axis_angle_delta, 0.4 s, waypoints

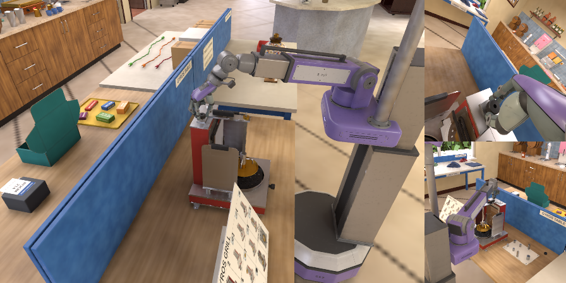R 659 327 419, -1 0 -100, 86 51 -1, 24, tips 15 28 122, 25 65 123, 7 68 122, -8 31 78, -18 32 70. Base. Camera 401 1303 1021, 18 -79 -59, -98 -21 -1

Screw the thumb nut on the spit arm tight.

position: 0.0 -0.1 0.1; rotation: -0.01 -0.01 -1.00 51.0; gripper: 0.7; thumb: 0.2 2.0 -0.7; index: -0.3 -1.4 -0.3; middle: -0.1 -1.1 -0.3; ring: 0.0 -0.2 -0.7; little: 0.2 -0.2 -0.7
base: 0.0 0.0 -0.1
